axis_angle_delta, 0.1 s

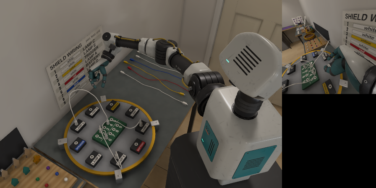R 360 -583 212, 4 73 -69, 100 -2 4, 12, tips 15 28 124, 15 65 125, 7 43 74, -10 40 66, -22 39 59. Base. Camera 377 384 1142, -16 -67 -72, -97 24 0

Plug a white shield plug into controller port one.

position: -3.2 -0.4 -1.2; rotation: -0.19 0.06 0.98 3.6; gripper: 1.2; thumb: 0.0 0.0 0.0; index: 0.0 0.1 0.0; middle: 0.0 0.0 0.0; ring: 0.0 0.0 0.0; little: 0.0 0.0 0.0
